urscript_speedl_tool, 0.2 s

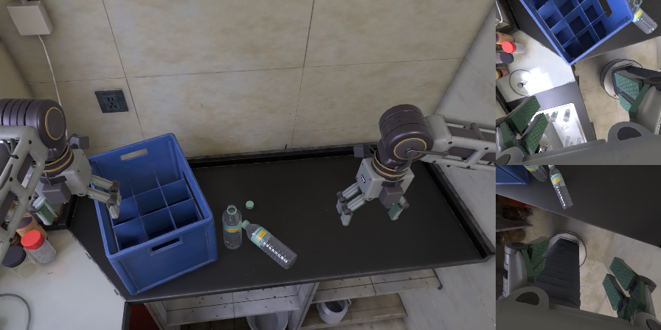R 267 611 412, 0 100 0, 99 0 14, 96. L -316 564 376, 0 100 0, 99 0 12, 112. Camera 1088, 1 75 67, 100 -1 0

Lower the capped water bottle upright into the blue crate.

speedl(in_tool([0.067, -0.060, 0.121, -0.01, 0.00, -0.25]), a=5) # right
rq_move(37) # right
speedl(in_tool([0.000, 0.000, 0.000, 0.00, 0.00, 0.00]), a=5) # left
rq_move(0) # left
